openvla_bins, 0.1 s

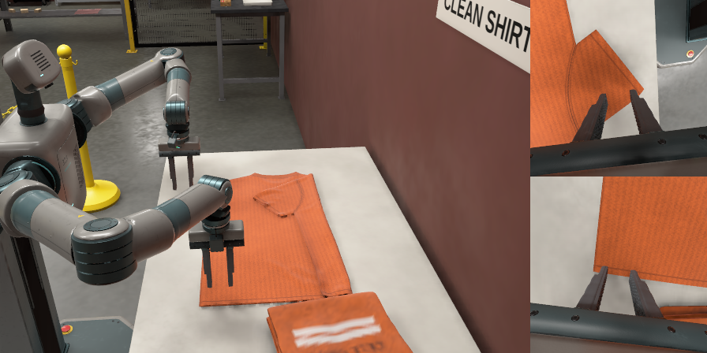R -113 262 1331, 2 88 48, 100 -5 6, 40. L -272 29 1761, 0 88 48, -100 4 -7, 42. Base. Camera 1733, -1 -88 -48

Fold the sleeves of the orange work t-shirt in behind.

125 133 130 128 128 128 81 125 133 130 128 128 128 77 128 128 128
